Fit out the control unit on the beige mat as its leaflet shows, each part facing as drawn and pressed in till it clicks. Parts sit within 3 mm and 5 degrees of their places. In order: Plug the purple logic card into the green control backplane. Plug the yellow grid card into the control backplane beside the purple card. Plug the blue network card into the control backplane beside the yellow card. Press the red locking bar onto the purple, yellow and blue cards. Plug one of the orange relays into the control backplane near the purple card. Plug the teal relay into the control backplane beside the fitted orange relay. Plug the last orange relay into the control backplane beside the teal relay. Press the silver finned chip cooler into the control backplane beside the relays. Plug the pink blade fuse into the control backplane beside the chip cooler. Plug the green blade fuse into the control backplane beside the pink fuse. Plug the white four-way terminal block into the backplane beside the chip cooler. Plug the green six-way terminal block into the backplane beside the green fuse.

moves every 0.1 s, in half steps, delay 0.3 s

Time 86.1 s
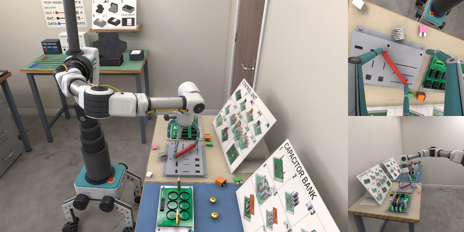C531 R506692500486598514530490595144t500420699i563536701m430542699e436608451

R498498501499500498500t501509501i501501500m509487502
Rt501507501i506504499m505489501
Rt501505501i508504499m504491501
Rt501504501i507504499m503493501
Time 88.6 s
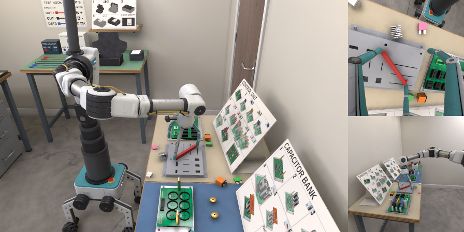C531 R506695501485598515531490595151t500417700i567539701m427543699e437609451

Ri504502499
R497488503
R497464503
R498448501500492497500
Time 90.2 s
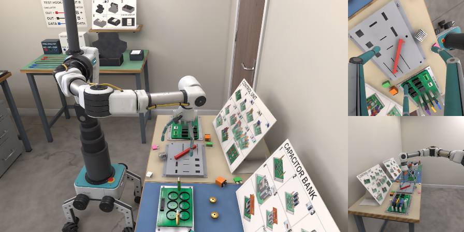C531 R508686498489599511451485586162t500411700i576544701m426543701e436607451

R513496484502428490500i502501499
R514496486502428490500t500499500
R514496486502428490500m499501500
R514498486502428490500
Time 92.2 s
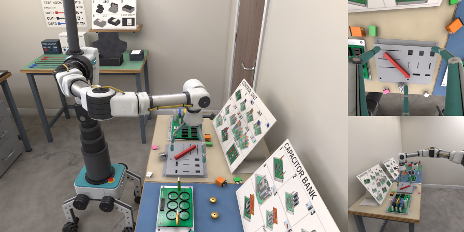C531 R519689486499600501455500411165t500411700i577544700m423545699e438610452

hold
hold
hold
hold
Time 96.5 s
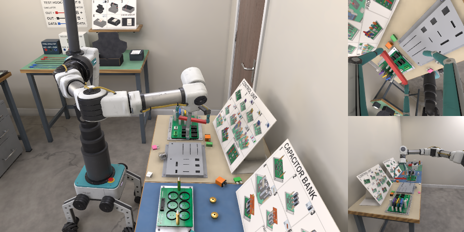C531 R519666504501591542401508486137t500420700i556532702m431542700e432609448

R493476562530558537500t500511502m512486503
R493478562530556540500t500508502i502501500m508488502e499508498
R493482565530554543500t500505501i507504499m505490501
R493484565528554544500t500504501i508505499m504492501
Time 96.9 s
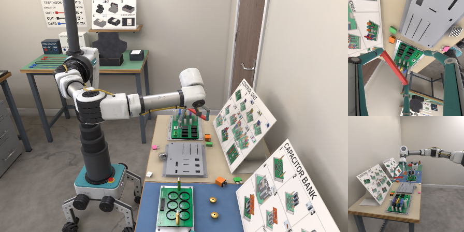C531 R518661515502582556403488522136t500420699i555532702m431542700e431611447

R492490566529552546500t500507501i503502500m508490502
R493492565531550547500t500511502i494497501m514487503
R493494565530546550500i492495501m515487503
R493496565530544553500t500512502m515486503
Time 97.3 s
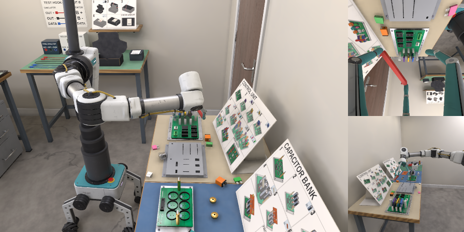C531 R517658525502574568418462544143t500419700i562536701m430541699e431612447

R493500565530542556500m513486502
R492502566530540556500t500511502i501501500m510486502
R492504563531538557500t500509502i503502500m508488502
R493508562531536557500t500508501i505503499m506489501
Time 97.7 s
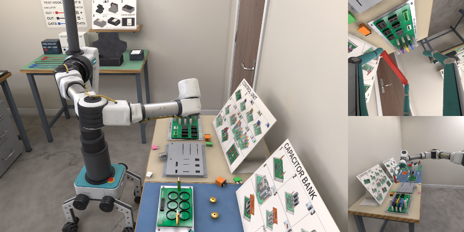C531 R516657536502561579448433553136t500420700i555531702m432542700e431615447

R494512559531534560500t500509502i502501500m507488502
R494512556529530561500t500512502i497498500m511486502
R494516553530528563500m514485503e504530505
R493518552530524563500
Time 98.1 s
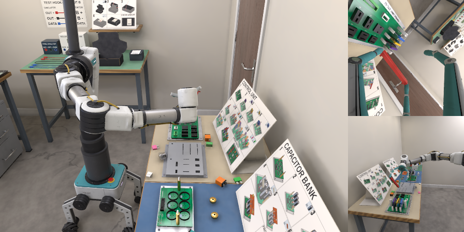C531 R516657547503547588486413547139t500420700i558534702m431542700e431620447

R494522546532522564500m512486502
R494524543530518566500t500510501i501501500m511487502
R496528539530516566500t500509501i502502500m510488502
R496530537530514566500i503502500m509489502
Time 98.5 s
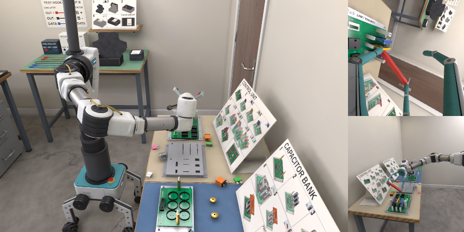C531 R515660558503529596532409527136t500420700i555531702m431541700e433626448

R495532532530512566500t500507502i504502500m507490502
R496532527527508563500
R496534521524506555500t500510502i499499500m511487502
R495540517520504543500t500512501i495497500m514486502
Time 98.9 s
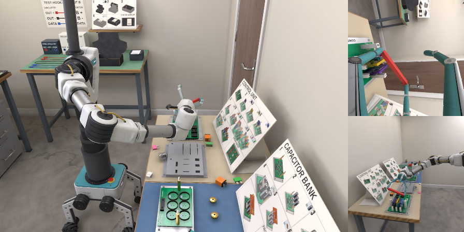C531 R515663563503514599563423509139t500420699i557533702m431541700e434632450

R496536511514502530500
R498522507m513486502
Rt500510502i502501500m510487502
R498500504t500507502i506503500m506490502
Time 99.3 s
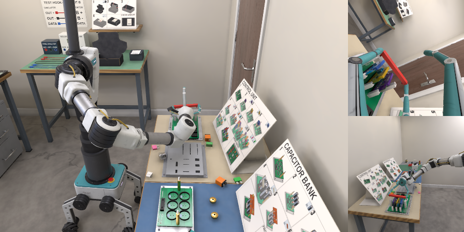C531 R514669567504501600584446497137t500420700i555532702m431542700e435640453

Rt500505501i508505499m504492501
Rt500506501i505503499m506492501
Rt500510501i496498500m513488502
Rt500511502i493496501m516486503
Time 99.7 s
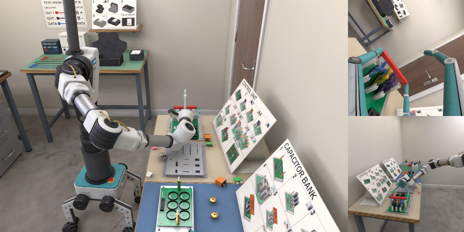C531 R514671567504499600586450496140t500420700i559534702m430542700e436642454

Ri494496501
Rt500510502i499499500m511487502
Rt500509502i502501500m508488502
Rt500508502i504502500m507489502
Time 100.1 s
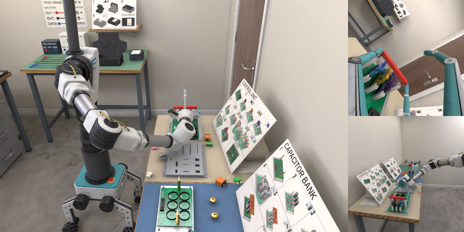C531 R514671567504499600586450496137t500420700i556532702m432542700e436642454

Ri504503499m506490501
Rt500511502i498499500m512486502
R498498501498500501500t500512501i495497500m514485502
R500502503498500504500
R503506503495500507500m513486502
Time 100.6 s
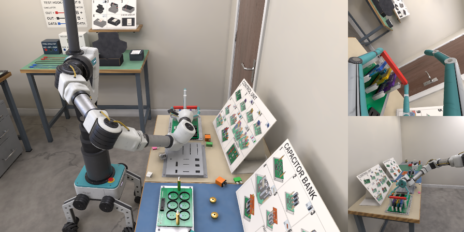C531 R514671567504499600586450496140t500420700i559534702m431542700e436642454

R501510504t500509502i503502500m510488502
R500510503t500506502i507504500m506491502
R497510503498500501500t500504501i508505499m504492501
R498510501t500506501i504502499m507491502
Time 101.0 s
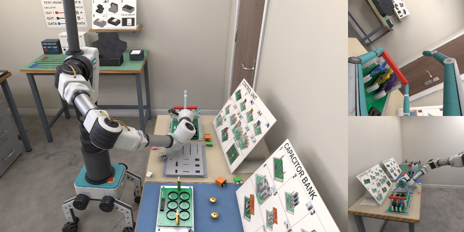C531 R515672567504501600587452497136t500420699i554531702m431542700e436642454

Rt500511501i495497500m513487502
Ri492496501m515486503
Rt500511502
R498498501t500510502i499500500m511488502
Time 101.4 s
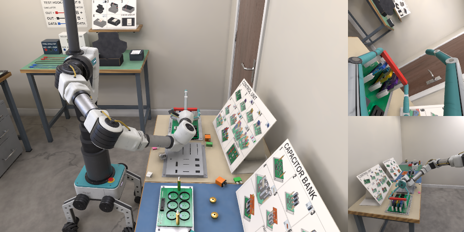C531 R515674567504502600588453497141t500420700i560534701m430541700e436642454

Rt500507502i505503500m507490502
Rt500506501i507504499m505491501
Rt500503501i502501500m503496501
R497500503t500501500i495497500m501500500
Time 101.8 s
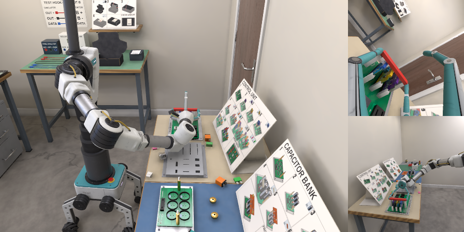C531 R515674567504502600588453497137t500420700i555532702m432542700e436642454

R498502501t500499500i496497500m500501500
Rt500499500i499499500m499500500
R498500501t500498500i502501500m498500500
Rt500498500i503502500m497501500
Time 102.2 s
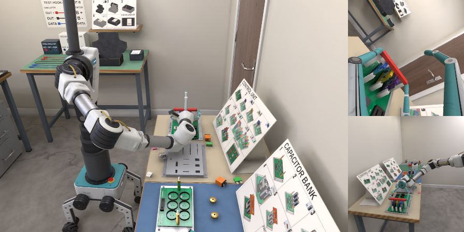C531 R515675567504502600588453497139t500418700i556532702m431543699e436642454

Rt500492500i514508500m493503500
Rt500488500i522513499m488505500
Rt500490500i520512498
R497480503i511507498
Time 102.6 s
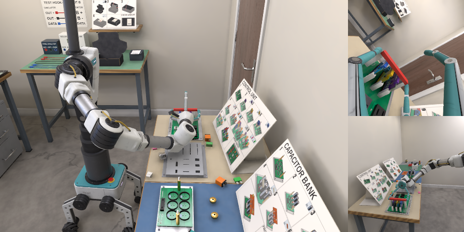C531 R515675567504502600588453497145t500415700i559534702m428544699e436643454

R497460503i505502499
R498452501491500495500i502501499
R498460501479500486500
R498470501464498478500
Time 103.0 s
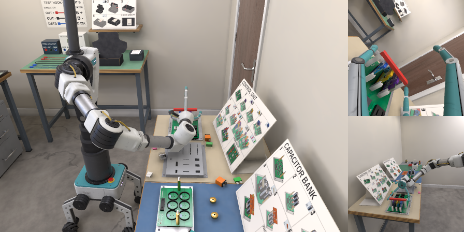C531 R515674567504502600588453497175t500403700i582548700m417549699e436642454

R497478503456494471500t500502500i499499500m501499500e507420489
R498484501449492469500t500508500i494496500m506496500
R498488501448488467500t500512500i490494500m510494500
R497490500446486469500t500511500i490494500m510494500
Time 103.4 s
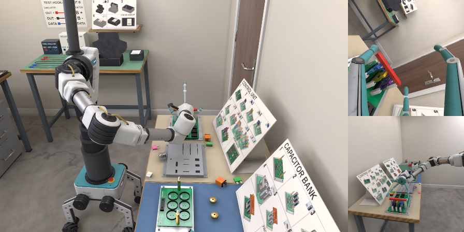C531 R515668567504515599584445504175t500403700i583548699m417549699e436635452

R497492500446484469500t500511500i490495500m510494500
R497494500446482472500t500511500i490495500m510494500
R497496500447480473500t500511500i490494500m510494500
R499498498446478474500t500511500i490494500m510494500
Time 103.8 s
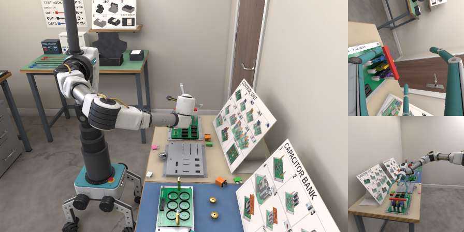C531 R515669566503546589570435531148t500420700i569540700m430540700e439616452

R499500498447476476500t500503500i496497500m505497500
R498502501446474477500i500500499m501500500
R498506501447472479500t500500499i499500500m501500500
R498506501446470482500t500510500i488493500m512493500
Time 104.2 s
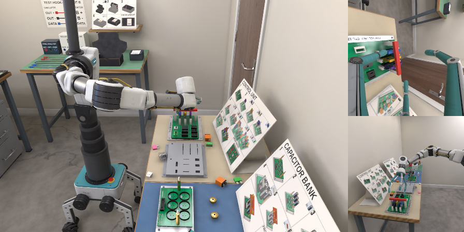C531 R514670564503571571554439559121t500433700i558533700m442533700e444600458

R498508501446470484500t500501500i498499500m500499500
R498508504446468487500t500501500i501501500m498501500e539440584
R499510506447468489500e541456585
R499512508450466492500t500501500e540462591
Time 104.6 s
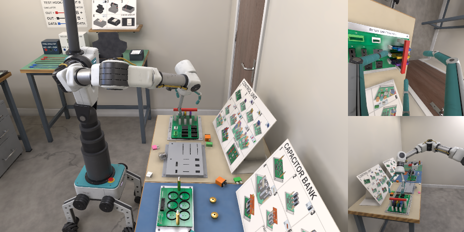C531 R514673563502587549538454580108t500437700i551530700m449530700e448590467

R498514507451468493500e538466595
R496512508456470497500e534476586
R496508508463476499500e530496566
R498506507476484499500e523508541
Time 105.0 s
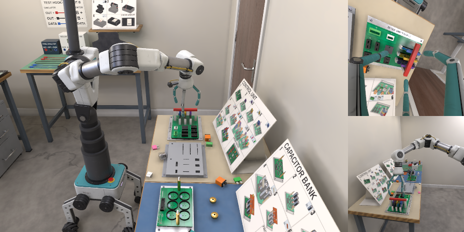C531 R514676561500598518516483597115t500436699i555532700m444532700e457578485

R500502503487492500500
hold
hold
R497498503
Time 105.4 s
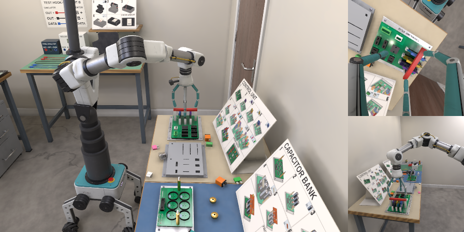C531 R514678561500600501505499600115t500436699i555532700m444532700e461577494

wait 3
R497506503
R497516505
R497522505
R498522504
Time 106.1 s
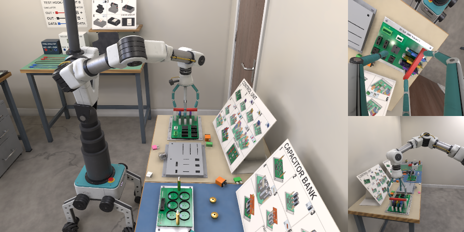C531 R514678561500600500504500600115t500436699i555532700m444532700e461578495

R498520501
R497528500
R497534500i500501501
R498538501i500501501
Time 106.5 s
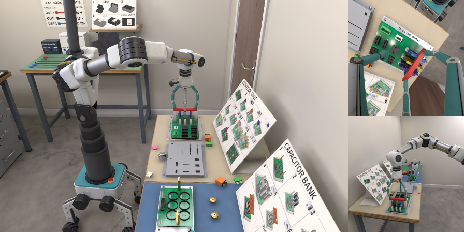C531 R514680562500600501504499600115t500436699i556532699m445531699e461579495

R497538500
R497538500493500501500i500502502
Rm499503502
hold
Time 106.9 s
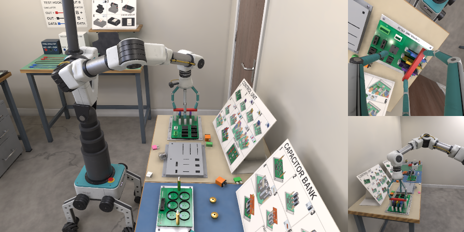C531 R514681562501600503505497600115t500436699i556531698m445531698e462580494

Ri499503503
Rm498504503
R498530501i499504504
R498516501
R498502501m498504502
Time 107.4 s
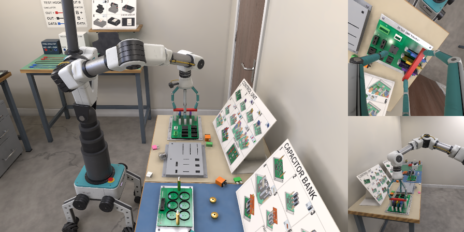C531 R514681562501600504505496600115t500436699i556531698m445531698e462580493

R497486503i499504502
R496478501496504501500m497504501
R499474498503512500500m497503500
R503474487510522500500i500498499m500499499
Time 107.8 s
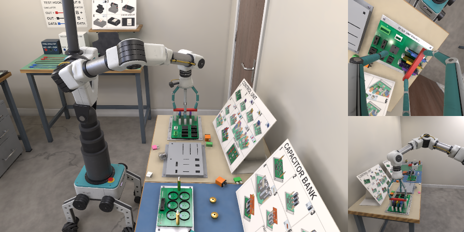C531 R514680561500600503505497600115t500436699i556532701m446532701e462580494

R508482475516530500500i500497498m501497498
R517490463520534502500t500506500i502499498m499499499
R525498454523536502500t500511500i498498499m503497499
R533502445524536504500t500512500i492495500m508495500
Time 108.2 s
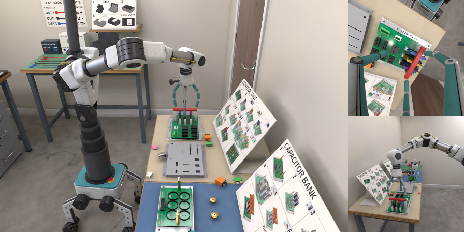C531 R515677561500600505513495599117t500436699i555534701m443534700e460578492

R537508437522536505500t500512500i490494500m510494500
R540510432521534506500t500512500i490494500m511494500
R541514430521532506500t500512500i490494500m510494500
R543516432521532506500t500512500i490494500m510494500
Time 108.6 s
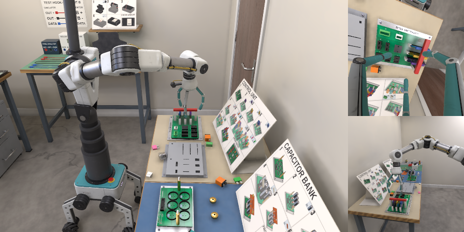C531 R520676553501598518533483593100t500448700i550529700m449529699e456582482

R541518433520530509500t500512500i490494500m510494500
R541520433520530509500t500505500i490494500m510494500
R541522433519530511500t500504500i490494500m510494500
R540526435520532512500t500504499i497498499m503498499
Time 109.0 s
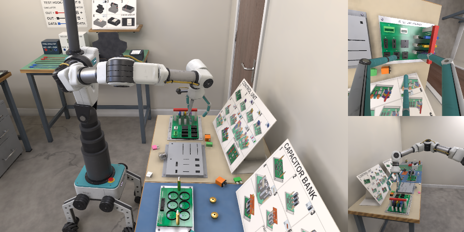C531 R528679540501595532553473580064t500467700i536521700m464521699e452592471

R539528437521532514500t500512497i490494497m510494497
R536532443521532514500t500501500i497498500m503498500
R534534450523532515500t500503499i493496499m507496499
R527534460523532515500t500494502i502501502m498501502
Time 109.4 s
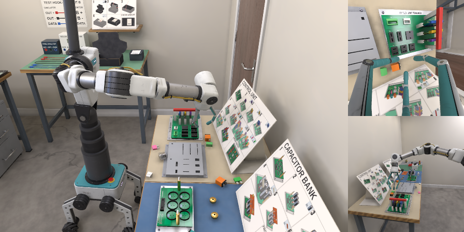C531 R534682530501591541567469567048t500473699i527516699m472516699e452598467

R519532472520528515500t500496501i502501501m498501501
R512528483517524515500
R506522495514520511500
R503514500509514508500
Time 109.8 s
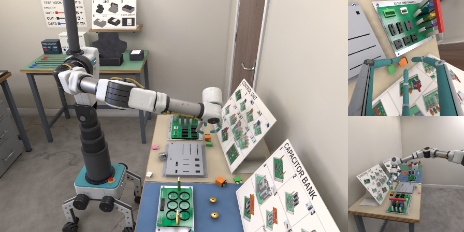C531 R540688523502585553581468549040t500473699i523513699m477513699e452608465

R500506503505508503500
hold
hold
hold
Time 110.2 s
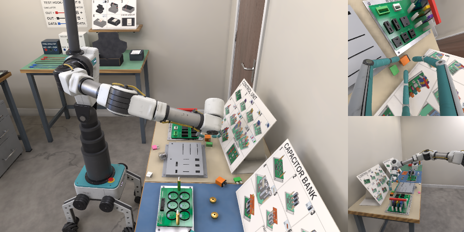C531 R542692521502580560588470537044t500471699i524514699m475514699e452614465

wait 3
R498510510
R499522518500502500500
R500532526e511514514
R500530526e514514514
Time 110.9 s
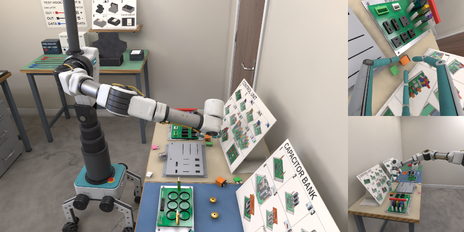C531 R542692522503580560588470536044t500471699i524514699m475514699e452615465

R498522520
R497512513t500502500i498499500m502499500
Rt500505500i496497500m504498500
hold
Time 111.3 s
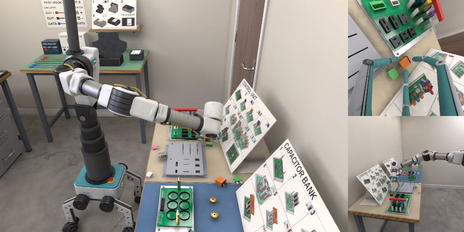C531 R542697525503580560588470536044t500471699i524514699m475514699e453616466

Rt500505500i496498500m504498500
Rt500505500i496498500m504498500
Rt500505500i496498500m504498500
Rt500499500i496498500m499500500
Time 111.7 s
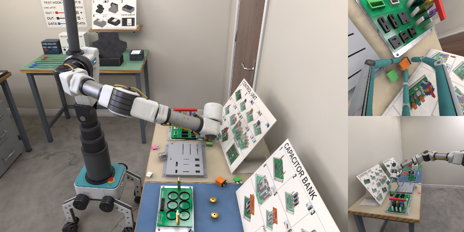C531 R542698526503580560589470535035t500476699i520511699m479512699e454616466

Ri496498500
Ri496498500
Ri496498500
Ri496498500
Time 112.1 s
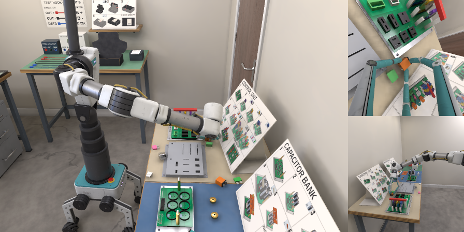C531 R542698526503580560589470535029t500478700i515509699m480512700e454616466

Ri496498500
Ri496497500
Ri496497500
Ri496497500
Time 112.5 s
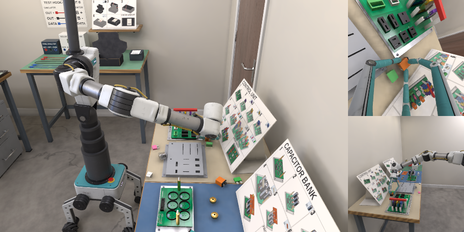C531 R542698526503580560589470535026t500477700i510506699m479512700e454616466

Ri496498500
Rt500504499i496498498m504497499
Rt500508498i492495496m510494497
hold
Rt500507498i491495497m509494497
Rt500508498i491495497m510493497
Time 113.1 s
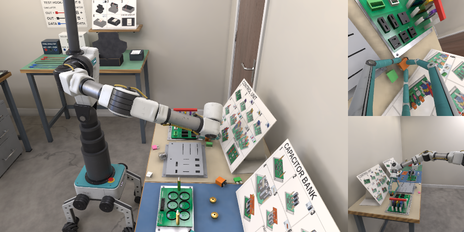C531 R542698526503580560589470535021t500479699i505503699m480511699e454616466

Rt500509497m512492496
hold
Ri492495497m512491496
Rt500510497i490494496m513490495
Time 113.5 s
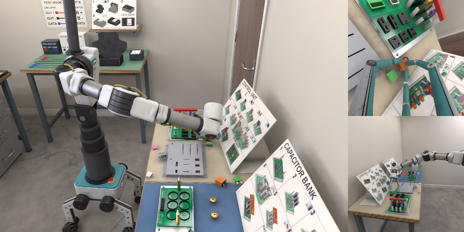C531 R542698526503580560589470535017t500480699i503502698m482511699e454616466

Rt500511497i489494496m514489495
Rt500512496i488493495m516488494
R497488503t500513496i486492494m517487493
R497464503t500515495i485491493m518486492
R497450500499490493500m519485492
R496456498499474480500t500510497i496498499m513488495
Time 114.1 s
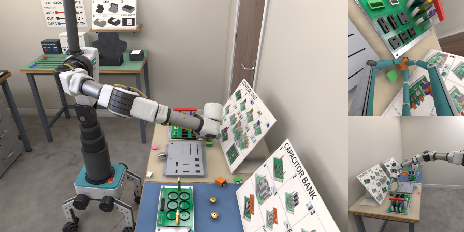C531 R542698526503580560589470535017t500480699i503502698m482511699e454616466

R495472494498458468500i497499499
R494484489500448462500m513487494
R492486483499444457500m513486494
R490486478500442456500
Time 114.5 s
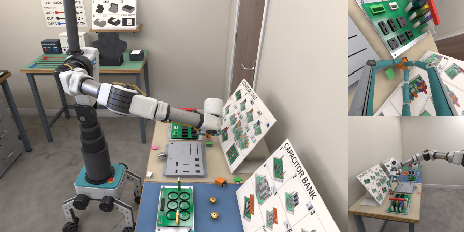C531 R542692526503580560585466540015t500481698i499500697m482511699e453614465

R486486470499442454500
R484490464499442454500
R483492460499442454500t500511497i498499500m513485494
R480492457498442456500
